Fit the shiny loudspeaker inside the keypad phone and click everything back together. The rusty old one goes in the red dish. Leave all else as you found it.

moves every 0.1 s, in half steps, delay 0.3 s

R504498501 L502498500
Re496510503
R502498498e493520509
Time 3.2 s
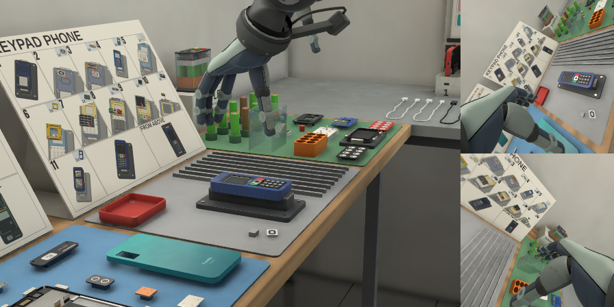C516 R526531532500600500433500574081t513490603i518589604m503590605r489590602e608468518 L499546447500600499567499426081t513510603i518411604m503411605r489410602e551443440

Re492528515
Re492530517
Re492530515
Re493526509 L504498499
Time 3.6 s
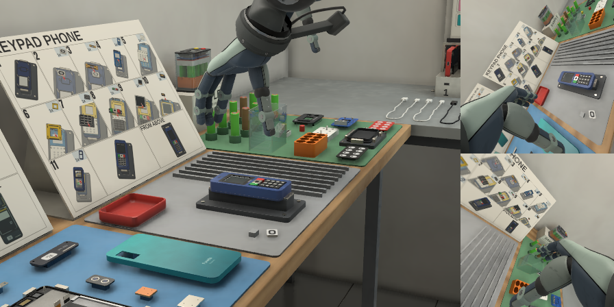C516 R525531532500600500433500574081t513490603i518589604m503590605r489590602e607471520 L499546447500600499567499426081t513510603i518411604m503411605r489410602e551443440

hold
R504498501
hold
hold
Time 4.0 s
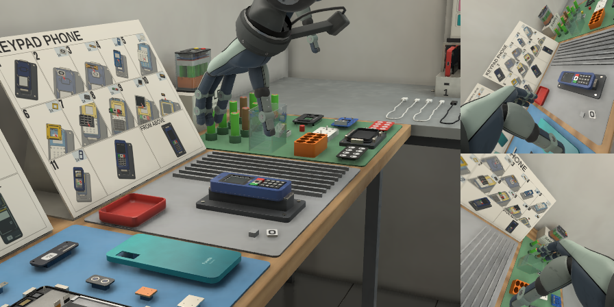C516 R525531532500600500433500574081t513490603i518589604m503590605r489590602e606475522 L499546447500600499568499426081t513510603i518411604m503411605r489410602e551443440

B502501503
B507505515
B514510532
B520516548
B526521559
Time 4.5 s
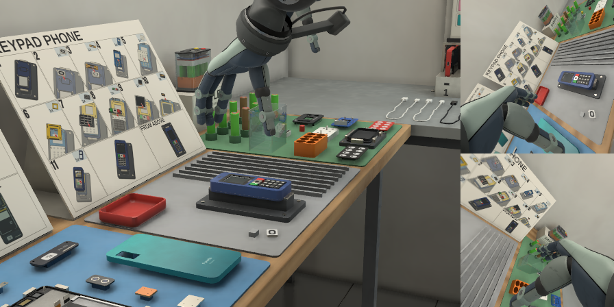C516 R525531532500600500432500574081t513490603i518589604m503590605r489590602e603475522 L499545446500600499568499427081t513510603i518411604m503411605r489410602e550443439

B529523566
B529523568
B527522564
B523519554
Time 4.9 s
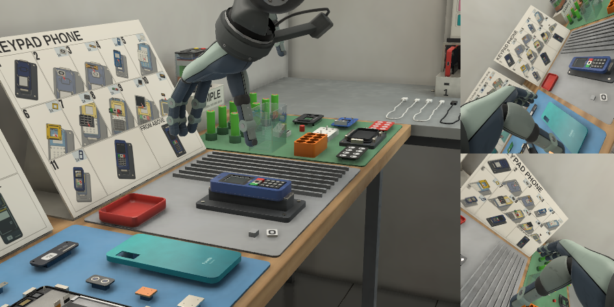C516 R501531515500600500422500563081t513490603i518589604m503590605r489590602e578475516 L489546426500600499578499438081t513510603i518411604m503411605r489410602e539443425

B518514541
B510508525
hold
hold
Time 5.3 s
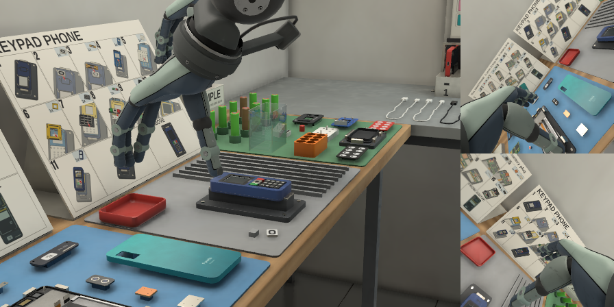C516 R477531490500600500412500548081t513490603i518589604m503590605r489590602e555475507 L480546401501600499588499453081t513510603i518411604m503411605r489410602e531443410

hold
hold
hold
hold
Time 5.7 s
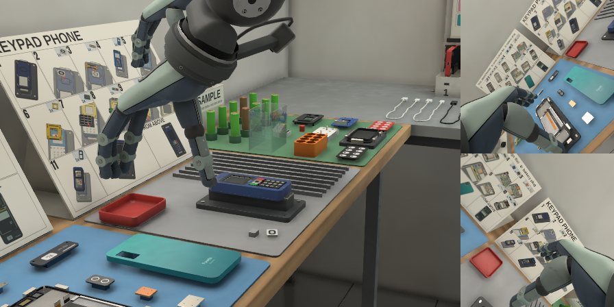C516 R474531487500600500411500545081t513490603i518589604m503590605r489590602e553475506 L481545397500600499589499455081t513510603i518411604m503411605r489410602e531443409

hold
hold
hold
hold
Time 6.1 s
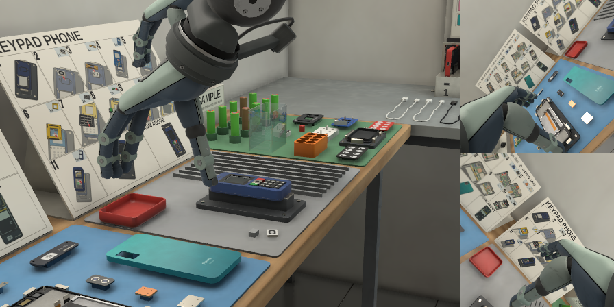C516 R474531486500600500411500545081t513490603i518589604m503590605r489590602e553475506 L480546397501600499589499455081t513510603i518411604m503411605r489410602e531443409

R503498499e500510491 Le505508503
Re502516488 Le515514506
Re506520485 Le522518510
Re506520485 Le524520511
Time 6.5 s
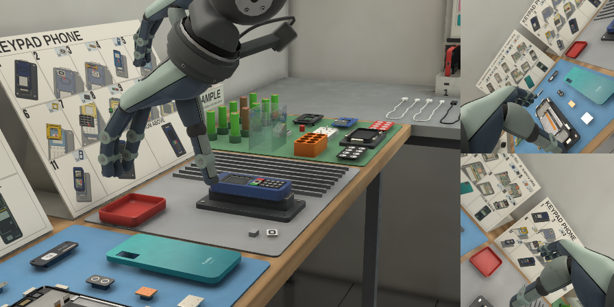C516 R474531486500600500411500545081t513490603i518589604m503590605r489590602e553476505 L480546397500600499589499455081t513510603i518411604m503411605r489410602e531444409

Re505524482 Le522522510
R504498502e505524482 Le519522508
Re504520484 L502498501e515520506
R504500502 L502500501e509516505
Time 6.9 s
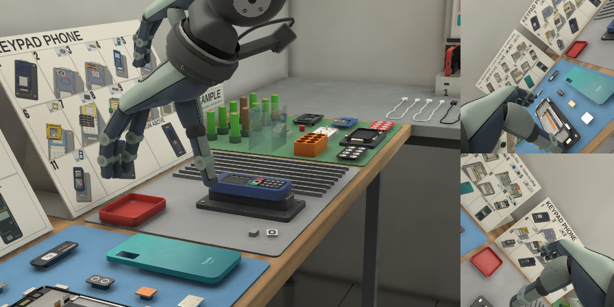C516 R474531486500600500411500545081t513490603i518589604m503590605r489590602e554480503 L480546397500600499589499455081t513510603i518411604m503411605r489410602e536448411

R504500502
hold
hold
hold
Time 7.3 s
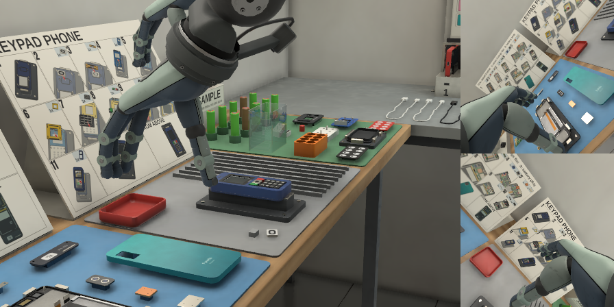C516 R474531486500600500411500545081t513490603i518589604m503590605r489590602e555483501 L480546397501600499589499455081t513510603i518411604m503411605r489410602e539451412

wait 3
Ri501500500r500487501
Ri502500500m501500500r500463494
Rm502500500r502447471
Rr502457456
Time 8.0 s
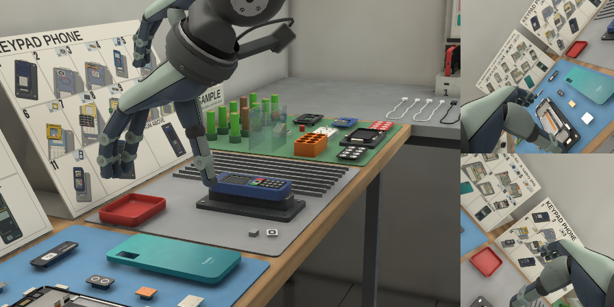C516 R474531486500600500411500545081t513490603i518589604m503590605r489590602e555482501 L480546397501600499589499455081t513510603i518411604m503411605r489410602e539450412

Rr502480462
Rr501495481
Rr500499494
Rr500500496
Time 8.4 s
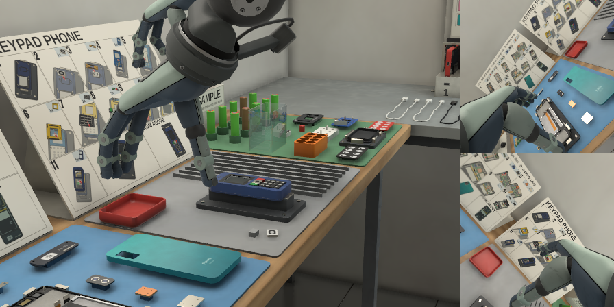C516 R474531486500600500411500545081t513490603i520589604m505590605r491534570e555482501 L480546397501600499589499455081t513510603i518411604m503411605r489410602e539450412

Lm500503500
Li498500500m500520498r500513501
Li496500500m501543483r500537494
Li495500500m502548463r502553471
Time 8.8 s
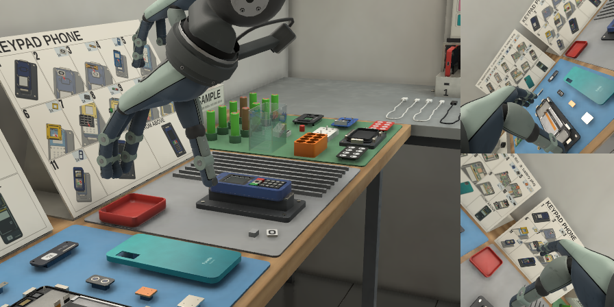C516 R474531486500600500411500545081t513489603i520589604m505590605r491533557e555482501 L480546397501600499589499455081t513510603i518411604m503411605r489410602e539450412

Lm501532462r502542456
Lm501513475r502522463
Lr501505481
Lm500501495r500501494
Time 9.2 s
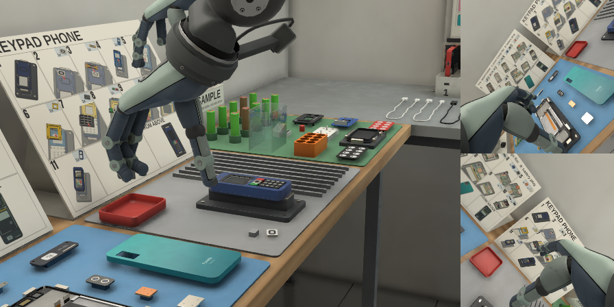C516 R474531486500600500411500545081t513489603i520589604m505590605r491534556e555482501 L480546397501600499589499455063t513510603i514411604m504458581r490456588e539450412

Rt500501500i500496501m500499500 Lt500499500i500501500r500499495
R506502501500494500500t500504501i500493501m500496500 L503502506500506500500t500496501i500505501r500499496
R511508501500488500500t500507501i500493501m500492500 L503504515501512498500t500495501i500505500
R518518501500478500500t500508501i500495500m500495500e507492549 L504510527502522496500t500493500i500503499
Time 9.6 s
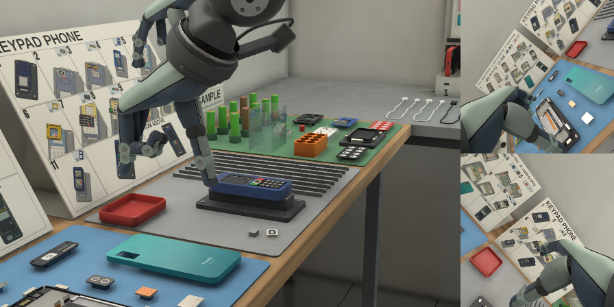C516 R474531486500600500411500545081t513489603i520589604m505590605r491534556e555482501 L480546397501600499589499455060t513510603i513413604m505464564r491467559e539450412

R522526501500470500500t500507501i500496500m500495500e513488560 L502514538501530494500t500493498
R525528500500466500500t500503500i500499500m500499500e517488561 L505518541501534494500t500494496
R526528498500466500500t500513501i500494501m500493500r500500499e513498560 L504518543503534495500t500495494i500502494
R526530498499464502500t500499500i501500500m500499500e511504559 L502518542503534495500t500496495i500504494
